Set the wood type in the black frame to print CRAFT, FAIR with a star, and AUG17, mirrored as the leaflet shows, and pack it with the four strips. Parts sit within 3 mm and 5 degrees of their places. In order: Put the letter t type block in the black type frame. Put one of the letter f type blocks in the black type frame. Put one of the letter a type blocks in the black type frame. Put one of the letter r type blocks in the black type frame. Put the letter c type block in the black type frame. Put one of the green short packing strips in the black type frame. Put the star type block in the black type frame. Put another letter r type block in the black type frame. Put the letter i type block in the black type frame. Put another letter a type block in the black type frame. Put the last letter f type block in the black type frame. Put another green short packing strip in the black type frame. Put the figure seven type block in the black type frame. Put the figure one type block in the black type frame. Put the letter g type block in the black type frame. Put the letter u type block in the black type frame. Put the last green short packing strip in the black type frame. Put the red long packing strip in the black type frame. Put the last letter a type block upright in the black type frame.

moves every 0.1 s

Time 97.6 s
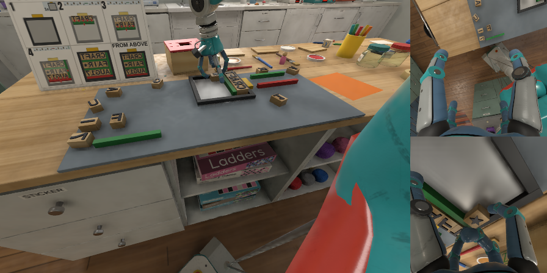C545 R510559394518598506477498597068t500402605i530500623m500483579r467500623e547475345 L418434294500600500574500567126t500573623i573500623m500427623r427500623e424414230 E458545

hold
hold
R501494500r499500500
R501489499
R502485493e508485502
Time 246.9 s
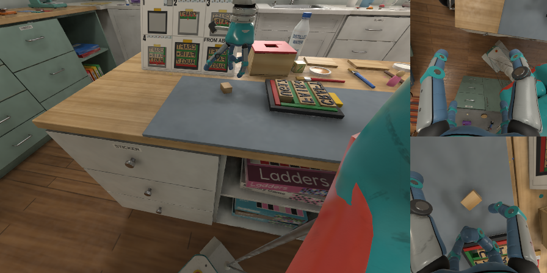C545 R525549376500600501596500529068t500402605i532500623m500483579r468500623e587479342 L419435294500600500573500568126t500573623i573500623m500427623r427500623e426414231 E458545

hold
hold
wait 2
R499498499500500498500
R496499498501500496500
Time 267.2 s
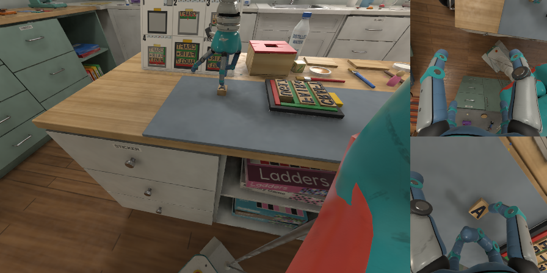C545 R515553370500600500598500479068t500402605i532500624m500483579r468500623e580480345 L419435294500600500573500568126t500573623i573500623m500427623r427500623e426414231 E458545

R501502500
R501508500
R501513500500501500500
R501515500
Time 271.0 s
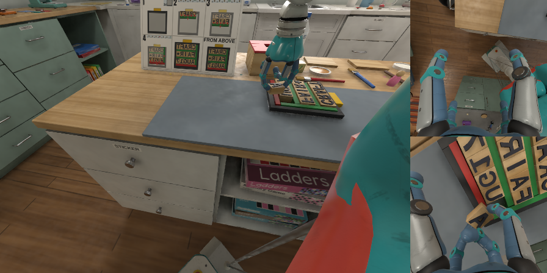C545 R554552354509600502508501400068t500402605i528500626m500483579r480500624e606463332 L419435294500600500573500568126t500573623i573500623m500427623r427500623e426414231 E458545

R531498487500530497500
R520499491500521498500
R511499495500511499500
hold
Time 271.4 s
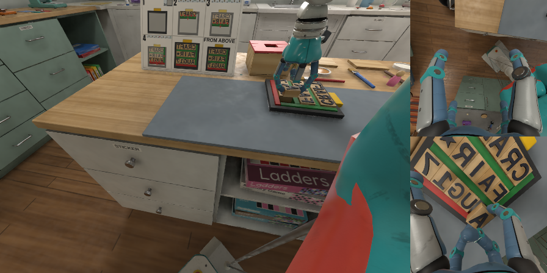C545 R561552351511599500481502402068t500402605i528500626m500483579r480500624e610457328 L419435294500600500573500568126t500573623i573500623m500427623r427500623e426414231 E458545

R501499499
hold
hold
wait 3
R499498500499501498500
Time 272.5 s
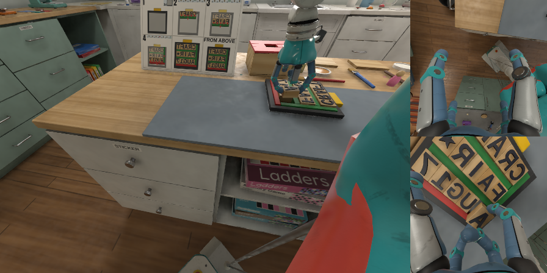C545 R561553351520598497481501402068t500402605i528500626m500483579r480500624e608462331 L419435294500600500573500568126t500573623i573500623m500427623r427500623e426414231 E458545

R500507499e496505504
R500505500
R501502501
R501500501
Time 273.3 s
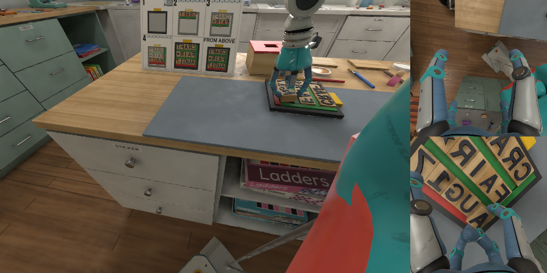C545 R561556352521598497481501402068t500402605i529500626m500483579r480500624e606464332 L419435294500600500573500568126t500573623i573500623m500427623r427500623e426414231 E458545

R500501500
R499500500
R498500500500500501500
R500500500501500505500
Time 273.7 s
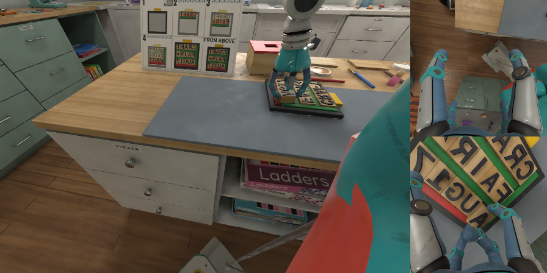C545 R560557352519598497481501402068t500402605i529500627m500483579r481500623e606465332 L419435295500600500573500568126t500573623i573500623m500427623r427500623e426414231 E458545

R502501500502500509500
R503502499502500509500
R503502499502500507500
R502501500501500504500
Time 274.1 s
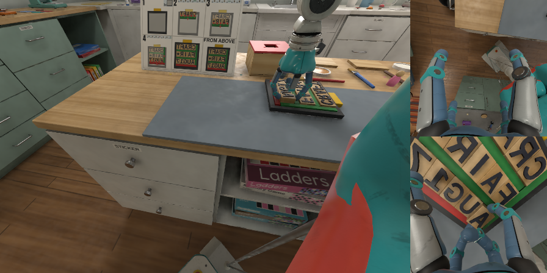C545 R561558352507600500481501402068t500402605i530500627m500483579r481500623e609461330 L419435295500600500573500568126t500573623i573500623m500427623r427500623e426414231 E458545

hold
hold
Ri505500500r490500500
Ri512500500r490500499
Ri515500500r491500498
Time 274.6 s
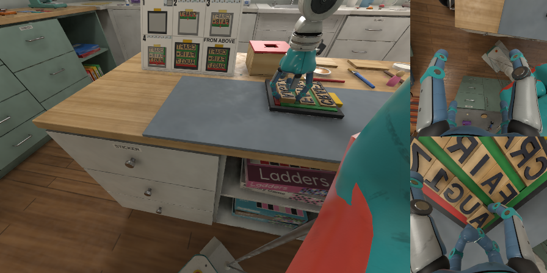C545 R561558352507600500481501402068t500402605i533500627m500483579r476500623e609460329 L419435294500600500573500568126t500573623i573500623m500427623r427500623e426414231 E458545

Ri509500499r490500499
Ri502500498r496500501
Ri500500497r499500501
Ri497500497r501500501
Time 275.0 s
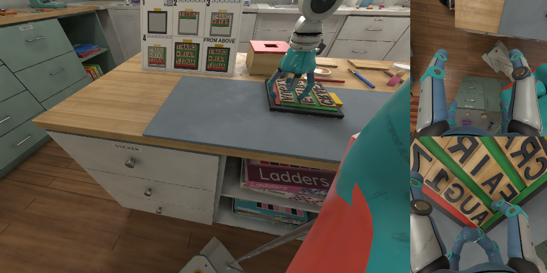C545 R561558352507600500481501402068t500402605i538500625m500483579r469500623e609460329 L419435294500600500573500568126t500573623i573500623m500427623r427500623e426414231 E458545

Ri497500499
Ri499500500
hold
hold
R500494499
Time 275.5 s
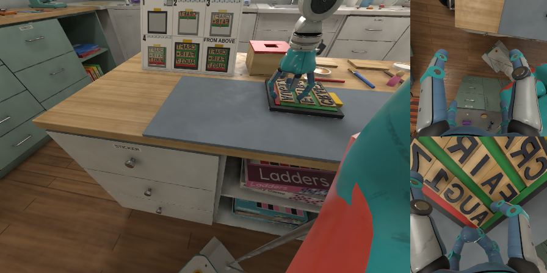C545 R561558352507600500481501402068t500402605i536500624m500483579r470500623e609460329 L419435294500600500573500568126t500573623i573500623m500427623r427500623e426414231 E458545

R499489499
R493482498500500501500
R484475495500500502500
R472468493500500502500
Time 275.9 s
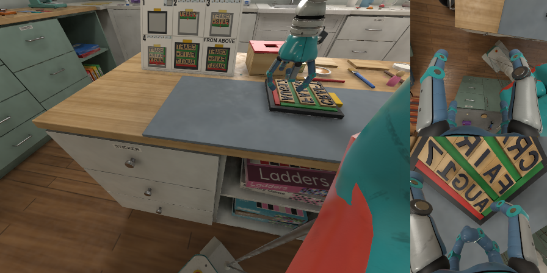C545 R556550350505600500481501402068t500402605i536500624m500483579r470500623e609457329 L419435294500600500573500568126t500573623i573500623m500427623r427500623e426414231 E458545

R462465491500500503500
R460467490500500503500
R464472491500500503500
R476482494
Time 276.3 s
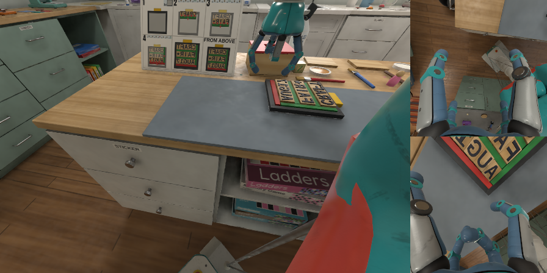C545 R539537347501600500481500402068t500402605i536500624m500483579r470500623e606458332 L419435294500600500573500568126t500573623i573500623m500427623r427500623e426414231 E458545

R487492496
R495497498500500501500
hold
hold
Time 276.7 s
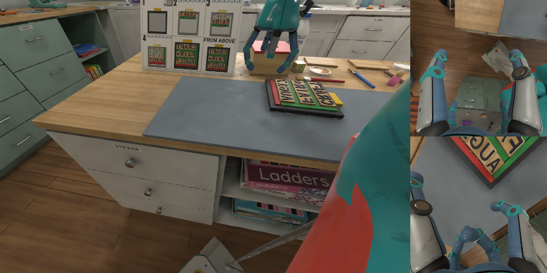C545 R537536346500600500481500402068t500402605i536500624m500483579r470500623e604459333 L419435294500600500573500568126t500573623i573500623m500427623r427500623e426414231 E458545

hold
hold
hold
hold
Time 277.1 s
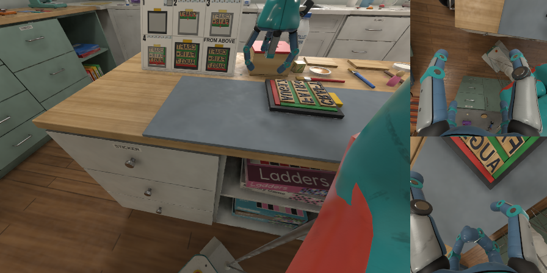C545 R537536346500600500481500402068t500402605i536500624m500483579r470500623e604459333 L419435294500600500573500568126t500573623i573500623m500427623r427500623e426414231 E458545

hold
hold
hold
hold
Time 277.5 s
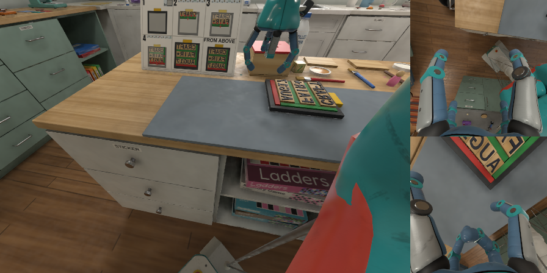C545 R537536346500600500481500402068t500402605i536500624m500483579r470500623e604459333 L419435294500600500573500568126t500573623i573500623m500427623r427500623e426414231 E458545

done
